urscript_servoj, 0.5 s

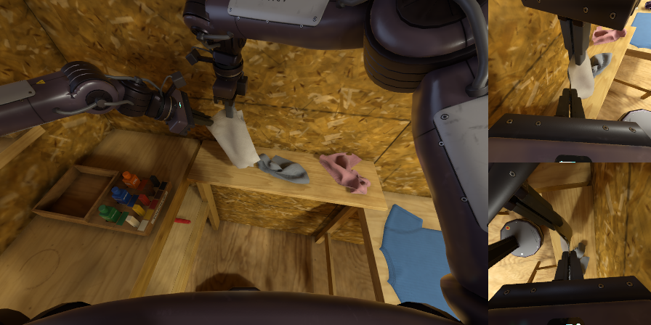R joints 122 -9 -122 56 -72 42 78, 589 42 1290, 10 2 -99, 97 -22 9, 2. L joints 109 58 -111 106 -32 14 68, 583 109 1263, 40 -65 -64, -92 -30 -27, 2. Torso joints 931. Base. Head 0 52. Camera 133 3 1635, 62 0 -79, 0 -100 0
servoj([2.1298, -0.1571, -2.1342, 0.9819, -1.2609, 0.7300, 1.3584]) # right
rq_move(250) # right
servoj([1.8966, 1.0159, -1.9336, 1.8560, -0.5568, 0.2401, 1.1829]) # left
rq_move(250) # left
set_torso([0.931])
set_base([0.000, 0.000, 0.0000])
set_head([0.0002, 0.9002])

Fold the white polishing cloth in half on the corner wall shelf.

servoj([2.1414, 0.0053, -2.0202, 1.2341, -1.1908, 0.5330, 1.4643]) # right
rq_move(254) # right
servoj([1.9401, 0.9983, -1.9388, 1.8616, -0.6194, 0.2683, 1.1179]) # left
rq_move(255) # left
set_base([0.000, 0.000, 0.0003])
set_head([-0.0011, 0.9000])
